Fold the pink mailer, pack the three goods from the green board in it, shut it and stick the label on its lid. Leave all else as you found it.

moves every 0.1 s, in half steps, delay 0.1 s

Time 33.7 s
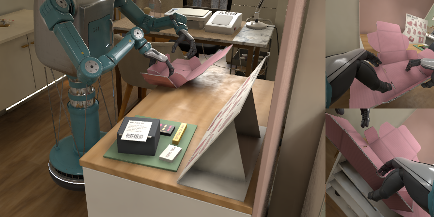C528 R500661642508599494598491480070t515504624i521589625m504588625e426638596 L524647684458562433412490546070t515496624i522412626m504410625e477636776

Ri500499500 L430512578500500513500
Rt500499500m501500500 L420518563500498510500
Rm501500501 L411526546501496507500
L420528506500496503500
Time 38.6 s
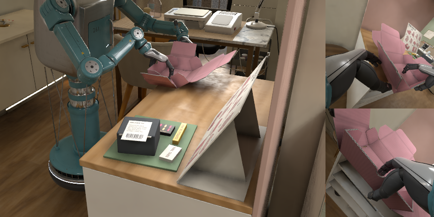C528 R500661642508599494597491480069t515505625i521589625m504588625e426638596 L527652683451540422413484547070t515496624i522411626m504411625e475634781

L571516457514498511500i500498500
L571516460513498510500i500499500
Rt500501500i500497501 L564516461512500511500i499501500
Rt500499500i500498501m500500501 L534510459507508512500
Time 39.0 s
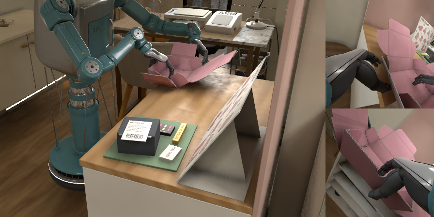C528 R500661642508599494598491480066t515508625i521589625m504588624e427638596 L543656673447543427415472544071t513497624i521410625m504411625e489631762

Rt500498500 L504502458503518513500t502499500
Rt500497500i500499500 L490500456501522514500t503498500
L484500459500522513500t504498501
Ri500499500 L476498473495522504500
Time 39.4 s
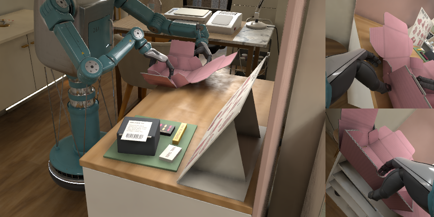C528 R500661642508599494597491480070t515504624i521589625m504588625e426638596 L542655665433538436426463556072t514497624i521410625m504411625e495627749

Rt500499500 L467494488492518494500
L463488499493512488500t503499500
Ri500500501 L464484503493506488500i501502501
L471482503497502500500t503500500i501504501
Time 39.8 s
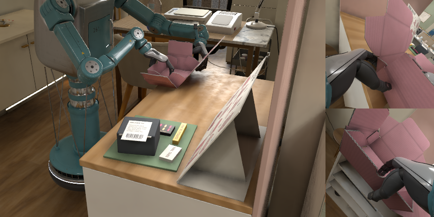C528 R500661642508599494598491480071t515503624i521589625m504588625e427638596 L535653664430539441429471565071t515494625i520407625m504411625e493629751

Rm501501500 L483482501501498514500
Rm501501500 L492484499507496528500i501506500m500501500
Rt501501500i500499500m501500500 L497484497509492536500i501505500
Rt501503500 L499484496508482538500t501499500i500502500m500501500
